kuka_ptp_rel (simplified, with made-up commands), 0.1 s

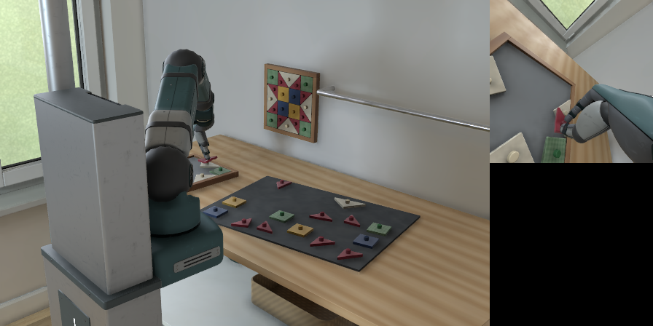R joints -46 57 64 25 -22, 563 531 65, 16 -16 -97, 43 90 -8, 0, tips 15 35 124, 16 54 125, 7 44 69. Torso joints 572. Base. Camera -555 -965 710, 61 71 -34, 76 -65 0

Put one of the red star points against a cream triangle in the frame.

PTP_REL {A1 0.03, A2 0.75, A3 -0.41, A4 -0.32, A5 -0.03}
